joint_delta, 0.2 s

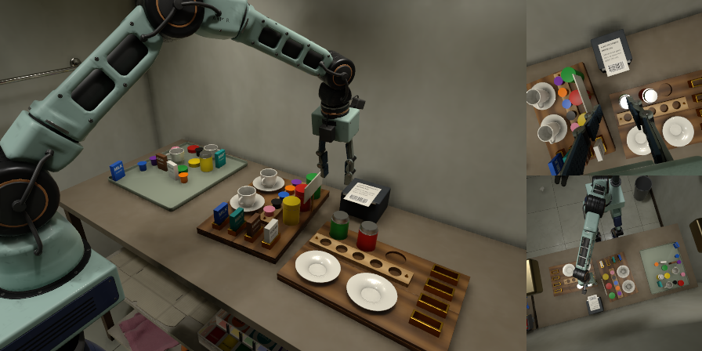R joints 13 47 -17 72 21 53 -34, 651 -238 984, 22 -1 -98, -2 -100 0, 55. Torso joints 386. Base. Camera -110 -559 1424, 71 52 -49, 58 -81 -1

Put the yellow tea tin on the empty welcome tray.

R441473491550506466536500 B500500500
